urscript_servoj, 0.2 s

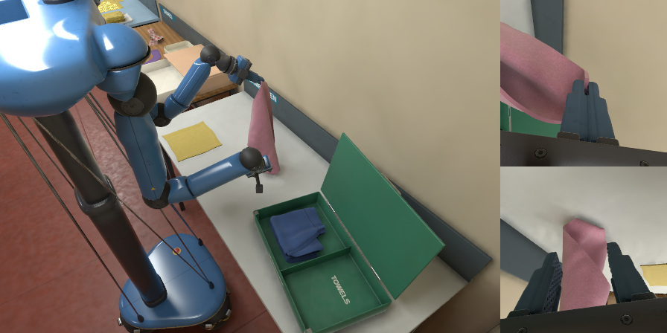R joints 19 -10 119 30 -90 -85, 445 -223 232, 43 38 -82, -88 39 -29, 50. L joints -22 18 122 -1 -85 -82, 604 8 464, 76 -30 -57, 57 -9 81, 3. Torso joints 843. Base. Camera -39 -937 1111, 37 61 -70, 83 -55 -4
servoj([0.3398, -0.1777, 2.0854, 0.5278, -1.5734, -1.4849]) # right
rq_move(118) # right
servoj([-0.3868, 0.3173, 2.1210, -0.0117, -1.4765, -1.4352]) # left
rq_move(247) # left
set_torso([0.843])
set_base([0.000, 0.000, 0.0000])

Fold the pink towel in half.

servoj([0.3424, -0.1780, 2.0853, 0.5289, -1.5740, -1.4869]) # right
servoj([-0.3899, 0.3180, 2.1234, -0.0147, -1.4800, -1.4326]) # left
rq_move(254) # left
